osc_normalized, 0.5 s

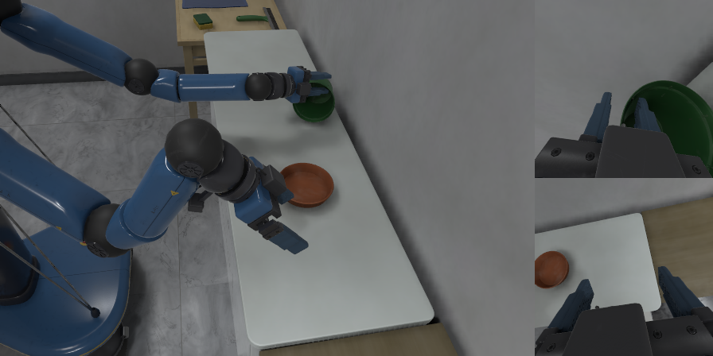R 667 -453 265, 64 0 -77, 0 -100 0, 94. L 917 151 127, 95 26 -17, -11 -23 -97, 36. Camera 529 -858 789, 16 68 -71, 98 -17 5

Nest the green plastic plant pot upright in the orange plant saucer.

[0.000, 0.000, 0.000, 0.000, 0.000, 0.000, -1.00, 0.003, 0.000, 0.000, 0.000, 0.000, 0.000, 0.82]
